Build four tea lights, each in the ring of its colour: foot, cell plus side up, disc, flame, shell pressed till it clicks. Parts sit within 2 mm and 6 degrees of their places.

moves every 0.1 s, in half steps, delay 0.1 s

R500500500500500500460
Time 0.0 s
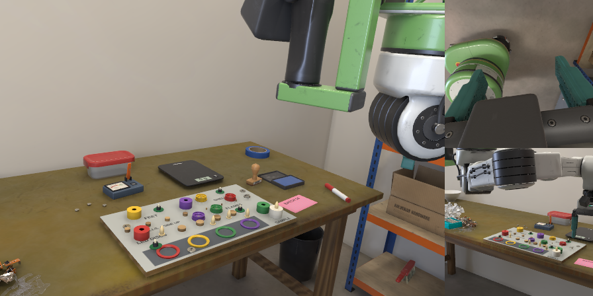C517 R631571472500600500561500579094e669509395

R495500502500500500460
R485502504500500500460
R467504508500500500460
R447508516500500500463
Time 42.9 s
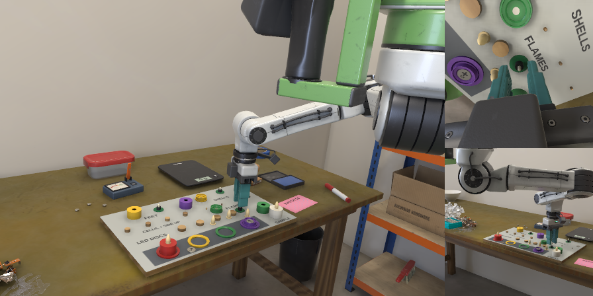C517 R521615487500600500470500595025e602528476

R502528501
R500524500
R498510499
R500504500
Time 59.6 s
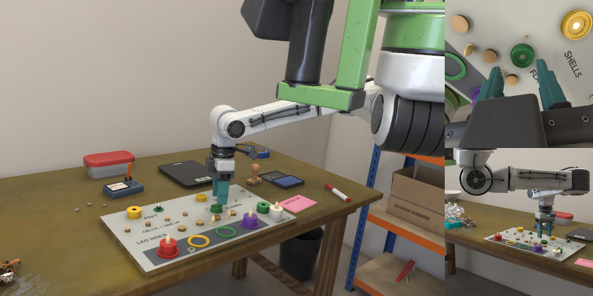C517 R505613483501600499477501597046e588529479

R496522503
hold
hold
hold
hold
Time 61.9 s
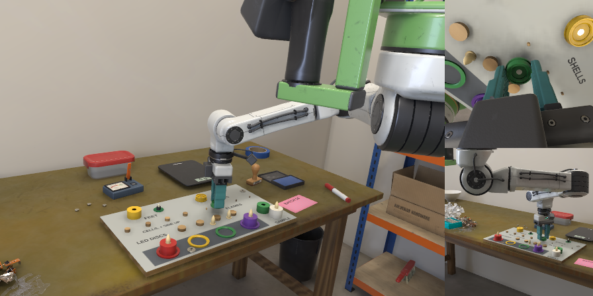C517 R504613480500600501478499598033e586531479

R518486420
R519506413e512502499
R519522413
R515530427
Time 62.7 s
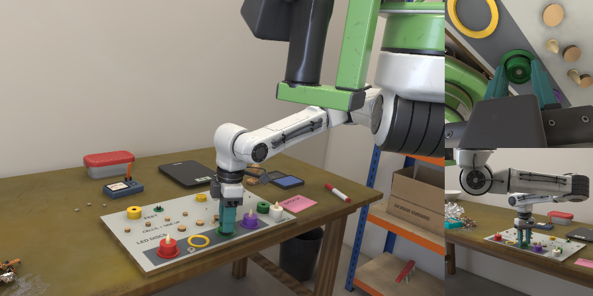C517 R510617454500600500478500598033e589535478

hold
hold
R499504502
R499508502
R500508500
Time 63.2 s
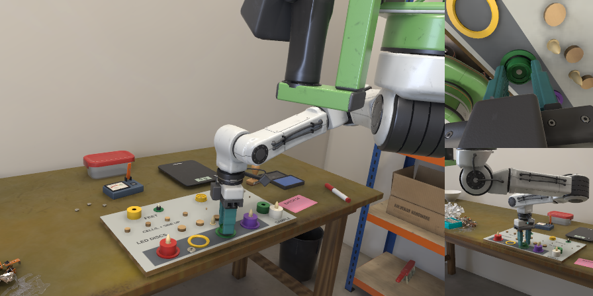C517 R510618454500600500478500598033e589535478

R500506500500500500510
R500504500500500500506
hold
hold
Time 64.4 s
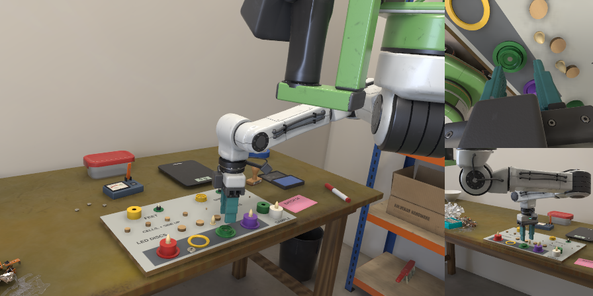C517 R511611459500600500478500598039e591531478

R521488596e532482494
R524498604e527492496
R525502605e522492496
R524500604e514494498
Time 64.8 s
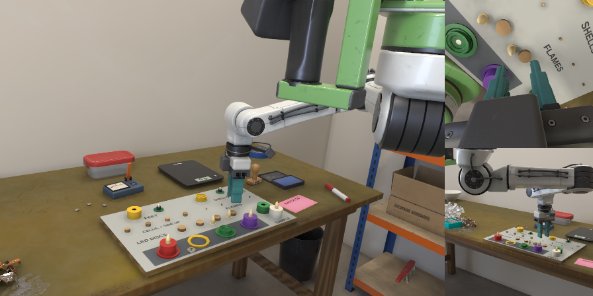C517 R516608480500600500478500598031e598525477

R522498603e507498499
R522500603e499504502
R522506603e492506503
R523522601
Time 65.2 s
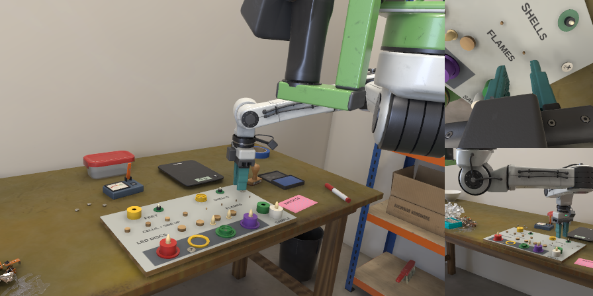C517 R521608503500600500478500598031e600525477

R521542591
R517546569
R510536543
R504520522
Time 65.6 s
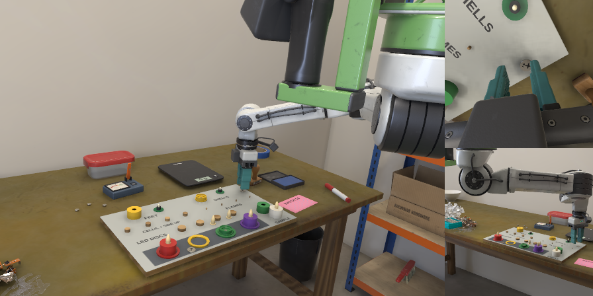C517 R525616520500600499478501598031e596531478

hold
hold
hold
R499508497
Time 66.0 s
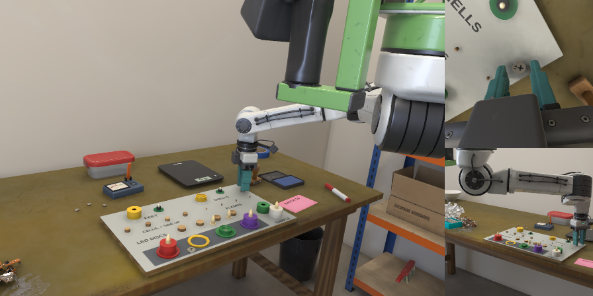C517 R525618522500600500478500598031e594533478

R499516497e498504499
R498514499e496502500
R500506500
hold
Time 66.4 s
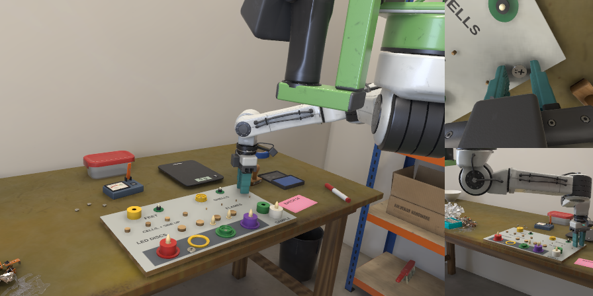C517 R525620522500600500478500598031e594534478

hold
R500500500500500500484
hold
hold
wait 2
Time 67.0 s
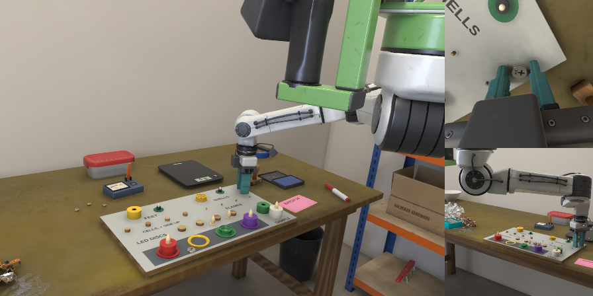C517 R525621522500600500478500598025e594534478

hold
R500498500
R500492496500500500496
R497482487
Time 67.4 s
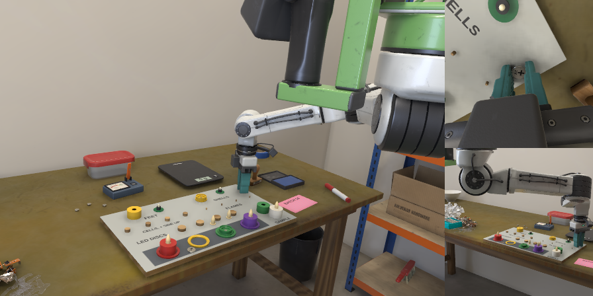C517 R525621522500600500478500598019e594534478

R493470465
R487462442
R482466417e522472496
R478478402e517476497
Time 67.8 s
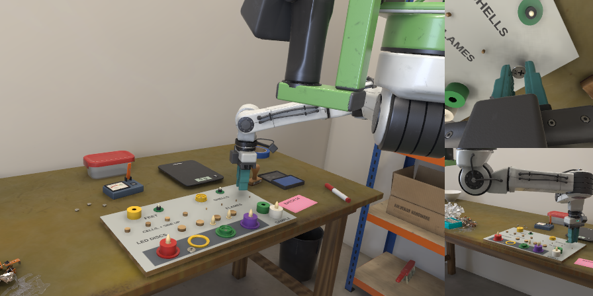C517 R523614512500600501478499598019e597530477

R476490396e510486498
R479498395e503500499
R478496397e500500500
R477502394e487506503
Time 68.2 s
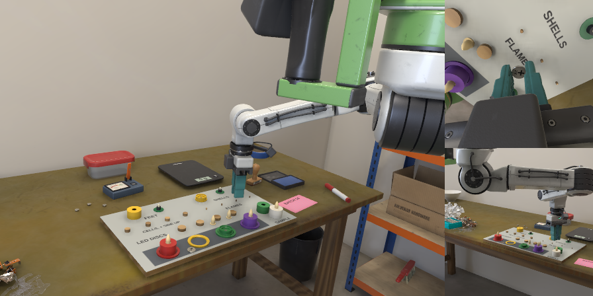C517 R518611490500600501478499598019e599527477

R477502394e485510504
R476500396e475510505
R477510399e470520505
R479514409e464526504
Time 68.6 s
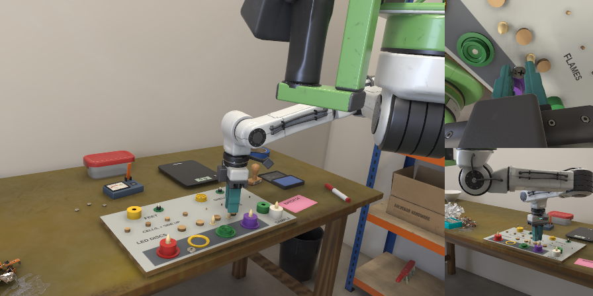C517 R513612467500600501478499598019e596529478

R484518429e471524503
R489520454e481522502
R495510479e493512501
Re500502500
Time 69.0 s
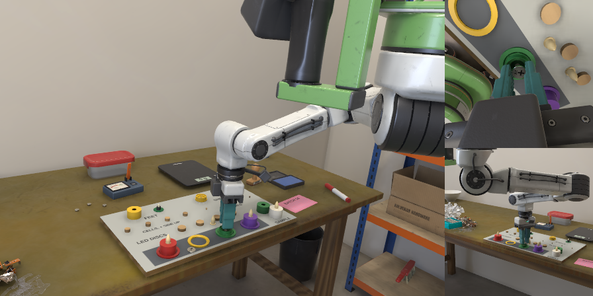C517 R510616454500600500478500598019e589534478

hold
hold
R500502500
R500506500
R500506500
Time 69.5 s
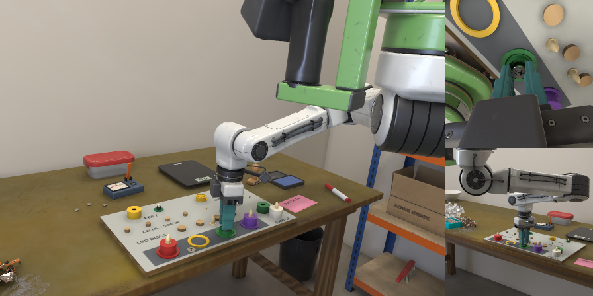C517 R510616454500600500478500598019e589535478

R500506500499500502510
R500502500499500502506
R500500500500500500500
hold
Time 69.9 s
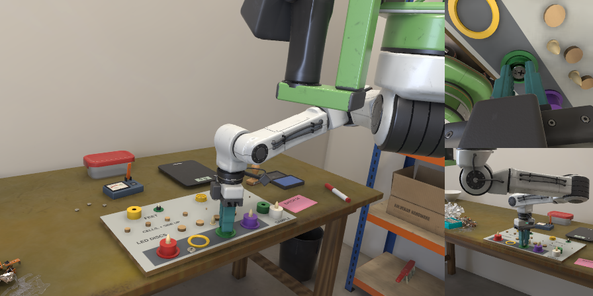C517 R510618454500600500478500598019e589536478

hold
hold
hold
R500494504
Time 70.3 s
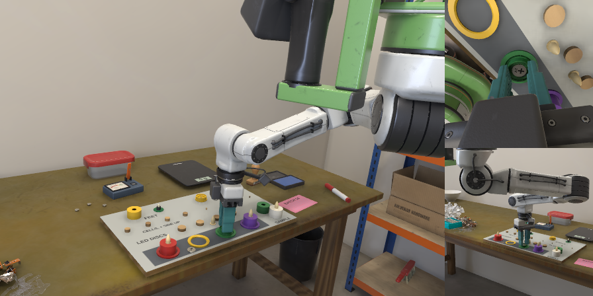C517 R510618454500600500478500598025e589536478

R499488511
R500482531
R497476555
R494478578
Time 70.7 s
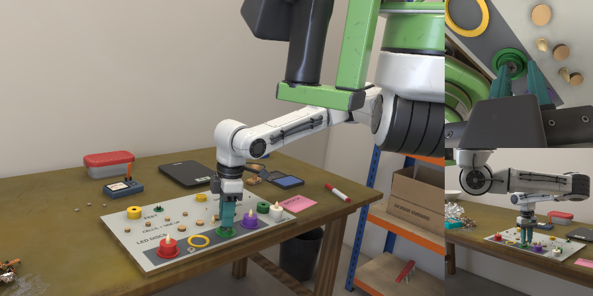C517 R510615459500600500478500598025e590534478

R494486591e502476501
R496492597e502480501
R496496597e497490501
R494498596e493498501
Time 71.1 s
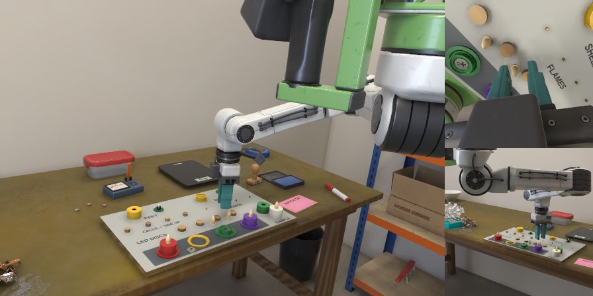C517 R509612478500600500478500598025e591529478

R493500597e486500502
R493500597e479502503
R494500596e474504503
R494504591
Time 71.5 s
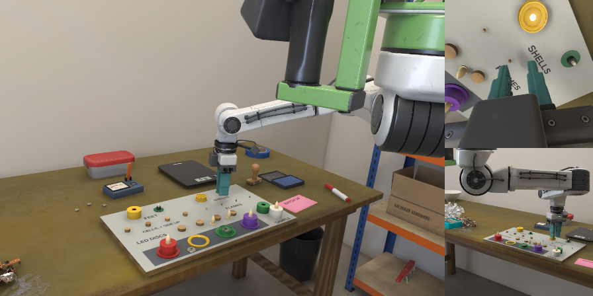C517 R507612500500600499478501598025e588529479

R497510586
R497512563
R497512541
R497508519
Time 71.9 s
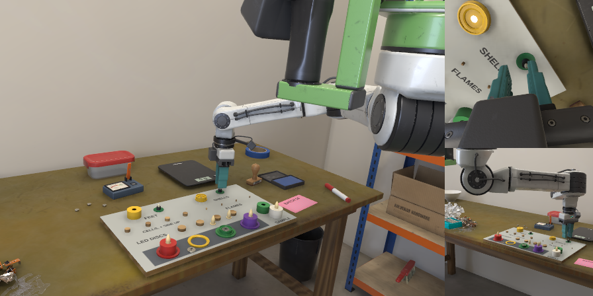C517 R506614516500600499478501598025e581532479

R499502506
hold
hold
R501514498
R501528498
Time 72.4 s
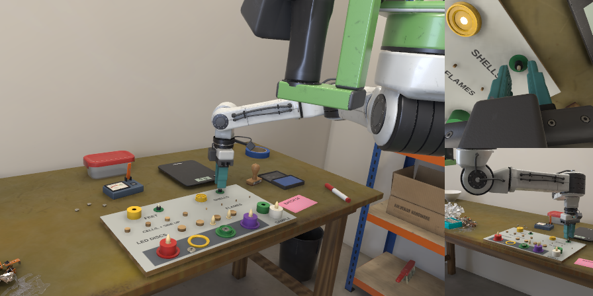C517 R506615517500600500478500598025e580533479

R501526498
R500512500
hold
hold
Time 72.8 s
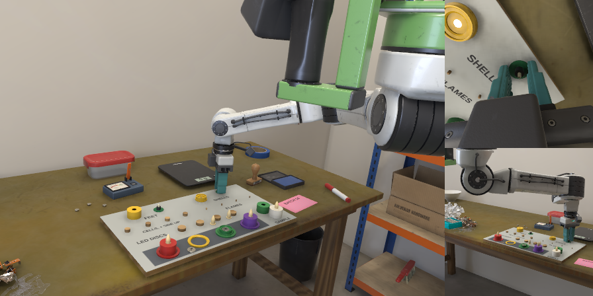C517 R506620517500600500478500598025e579536479

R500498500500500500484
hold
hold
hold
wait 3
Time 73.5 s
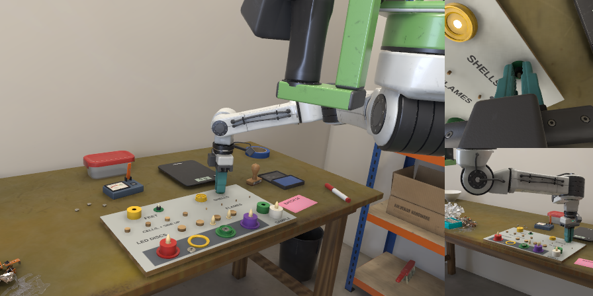C517 R506620517500600500478500598012e579536479

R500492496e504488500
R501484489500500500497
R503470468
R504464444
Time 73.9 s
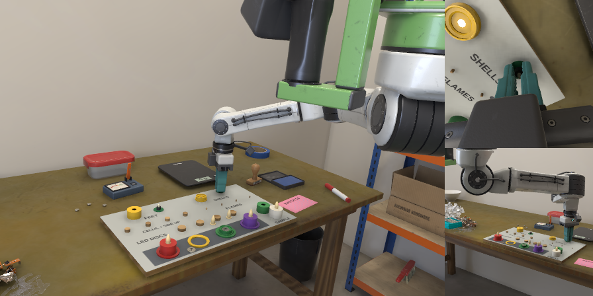C517 R506618516500600500478500598012e580534479

R506468422
R506478409e530476499
R506488404
R507496403
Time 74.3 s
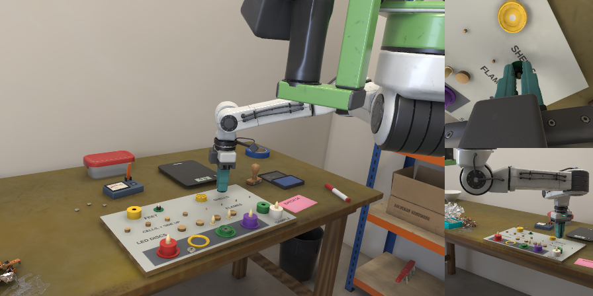C517 R507612501500600500478500598012e587529479

R507500403
R507500403e507498499
R506500404
R504502403
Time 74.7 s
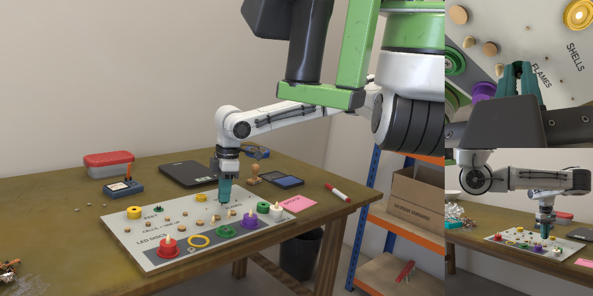C517 R509611479500600500478500598011e591528479

R505508406
R504516412
R504520435
R503518459
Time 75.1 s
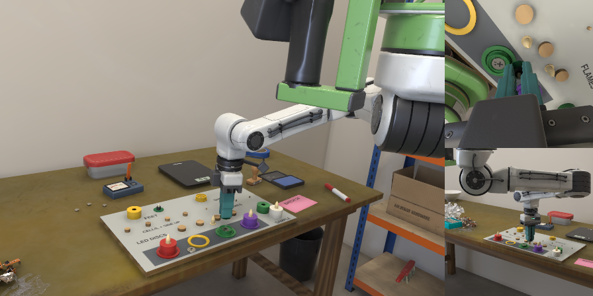C517 R510613459500600500478500598011e590531479

R501510480
hold
R500500500
hold
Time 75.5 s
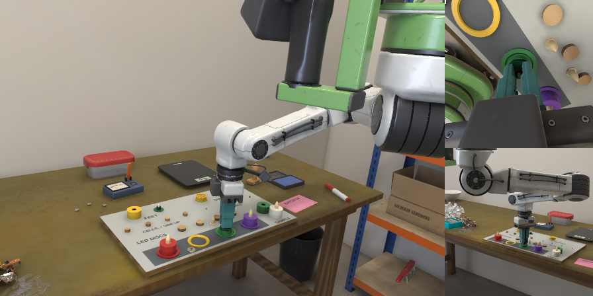C517 R510616454500600500478500598011e589534478

hold
R500502500
R500506500
R500508500
R500506500500500500506
hold
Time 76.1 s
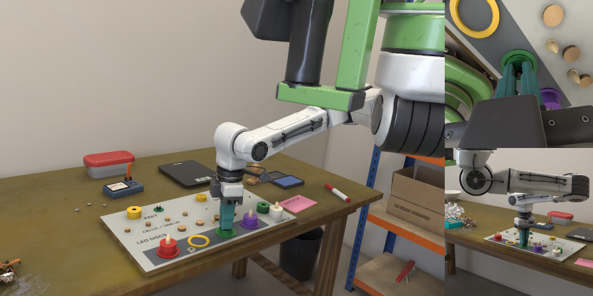C517 R510617454500600500478500598011e589535478

hold
hold
hold
hold
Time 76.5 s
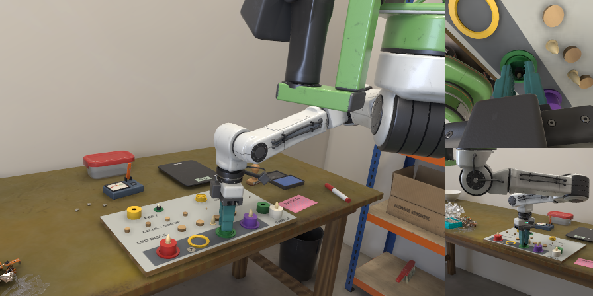C517 R510617454500600500478500598017e589535478

R501496498
R501484498e499482502
R501470503500500500506
R502462519
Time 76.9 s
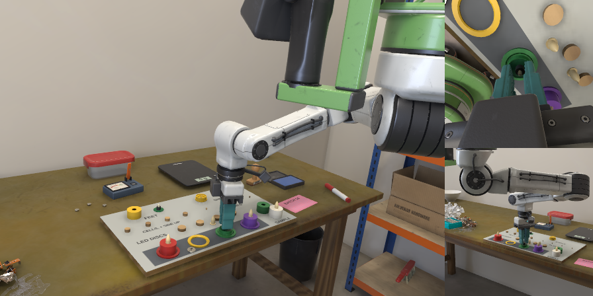C517 R510615454500600500478500598017e589534478

R505464538
R510486568
R511508589
R510518577
